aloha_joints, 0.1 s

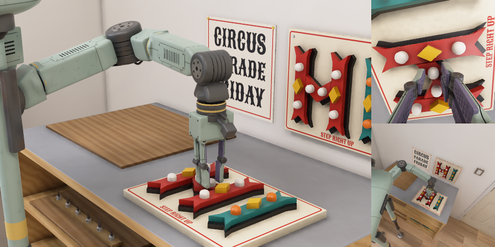R joints 26 106 89 100 74 88 2, 341 -497 63, 0 0 -100, -80 60 0, 29. Torso joints 616. Base. Camera -751 -964 556, 86 42 -30, 43 -90 -1
[0.454, 1.848, 1.562, 1.737, 1.295, 1.532, 0.029, 0.24, 0.616, 0.000, 0.000, 0.000]

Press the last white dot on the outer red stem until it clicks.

[0.454, 1.864, 1.544, 1.726, 1.276, 1.551, 0.034, 0.24, 0.616, 0.000, 0.000, 0.000]
